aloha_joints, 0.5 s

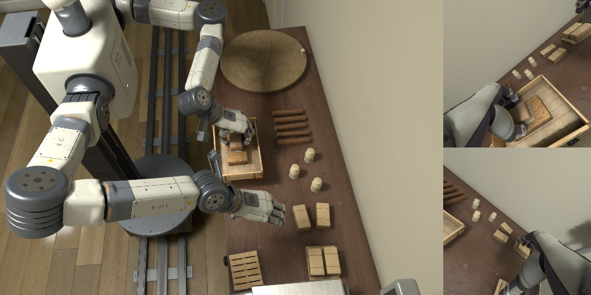R joints -3 117 -17 115 89 -27 29, 480 -448 988, 0 0 -100, 100 4 0, 96, tips 15 -12 123, 21 105 124, 4 107 126, -13 107 121, -28 104 102. L joints 83 -10 -94 94 47 -97 102, 444 -185 932, 0 0 -100, -100 0 0, 39, tips 14 -18 125, 21 -72 126, 4 -72 126, -12 -72 122, -28 -68 109. Torso joints 683. Base. Camera 448 -794 1861, -5 54 -84, 100 -5 -9
[1.443, -0.177, -1.633, 1.634, 0.815, -1.692, 1.787, 0.41, 0.014, -0.018, 0.125, 0.021, -0.072, 0.126, 0.004, -0.072, 0.126, -0.012, -0.072, 0.122, -0.028, -0.068, 0.109, -0.057, 2.036, -0.298, 2.002, 1.546, -0.467, 0.513, 1.00, 0.015, -0.012, 0.123, 0.021, 0.105, 0.124, 0.004, 0.107, 0.126, -0.013, 0.107, 0.121, -0.028, 0.104, 0.102, 0.683, 0.000, 0.000, 0.000]

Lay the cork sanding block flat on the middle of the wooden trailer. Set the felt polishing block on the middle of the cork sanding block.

[1.597, -0.095, -1.550, 1.751, 0.971, -1.739, 1.778, 1.00, 0.015, 0.012, 0.124, 0.021, -0.103, 0.125, 0.004, -0.106, 0.126, -0.012, -0.104, 0.122, -0.027, -0.100, 0.105, -0.056, 2.037, -0.297, 2.004, 1.545, -0.467, 0.516, 1.00, 0.015, -0.013, 0.123, 0.021, 0.106, 0.125, 0.004, 0.107, 0.126, -0.013, 0.106, 0.121, -0.028, 0.105, 0.102, 0.683, 0.000, 0.000, 0.000]
